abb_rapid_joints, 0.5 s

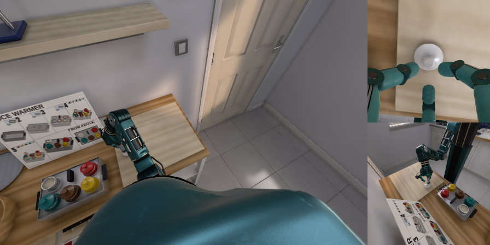R joints -7 26 99 36 -101 131, 517 114 951, 0 0 -100, -35 -94 0, 31, tips 0 -24 152, 20 12 152, -20 12 152. Torso joints 722. Base. Camera 95 -33 1606, 52 -26 -82, -45 -89 0
MoveAbsJ [-6.6,25.7,98.5,35.7,-101.0,131.5], vmax, fine, tool0;
g_MoveTo 30.6;
Set_thumb [0.0,-23.7,152.4];
Set_index [20.2,11.7,152.3];
Set_middle [-20.5,11.8,152.3];
Set_torso [722.0];
Set_base [0.0,0.0,0.0];

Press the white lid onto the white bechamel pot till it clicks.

MoveAbsJ [-6.8,22.4,92.7,34.8,-93.1,126.2], vmax, fine, tool0;
g_MoveTo 30.5;
Set_thumb [0.0,-23.5,152.4];
Set_index [20.1,12.1,152.2];
Set_middle [-20.4,12.2,152.3];
